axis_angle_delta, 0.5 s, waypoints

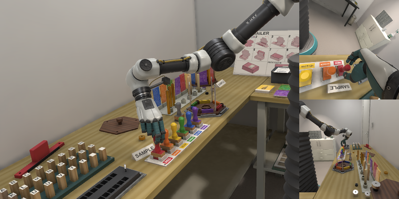R 443 -440 86, 0 0 -100, 38 93 0, 32, tips 15 23 124, 24 70 125, 6 70 125, -10 40 66, -22 39 59. Base. Camera 1051 299 546, -60 -74 -32, -75 65 -10

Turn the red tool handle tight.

position: 0.0 -0.1 0.0; rotation: -0.20 0.34 -0.92 0.3; gripper: 2.0; thumb: 0.0 0.7 0.0; index: 0.0 -0.6 0.0; middle: 0.0 -0.6 0.0; ring: 0.0 0.0 -0.1; little: 0.0 0.0 -0.1
base: 0.0 0.1 0.0
